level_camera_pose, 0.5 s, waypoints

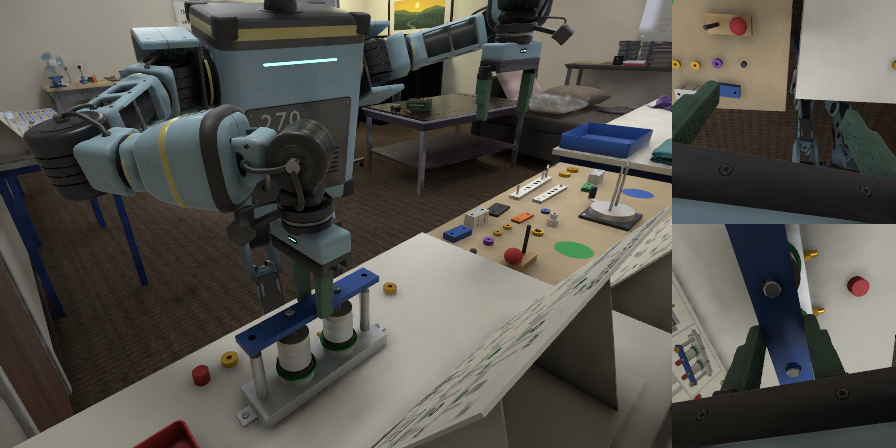R -44 331 429, 0 100 1, -65 0 76, 35. L 326 149 781, 0 100 0, -86 0 -51, 110. Base. Camera 462, -2 45 90, 100 4 0
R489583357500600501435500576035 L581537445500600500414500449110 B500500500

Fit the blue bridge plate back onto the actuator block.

R489586357500600501434500576000
